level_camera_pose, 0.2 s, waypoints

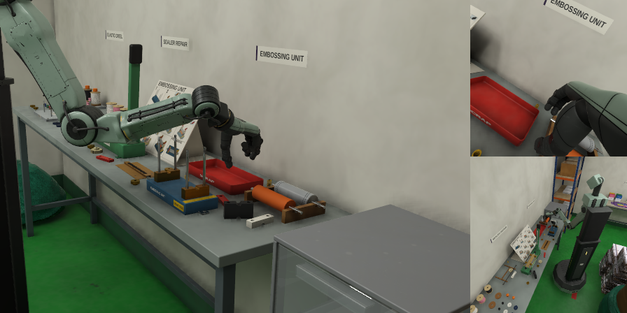R 28 403 1467, 7 96 27, 76 -23 61, 61, tips 19 15 149, 31 95 150, 8 95 150, -14 48 80. Base. Camera 534, 1 26 96, 100 -3 0
R507601617507596527576477561061t500500500i500500500m500500500r500500500 B500500500

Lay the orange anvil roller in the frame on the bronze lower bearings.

R516604608513596523577475558057t500504500i500498500m500498500
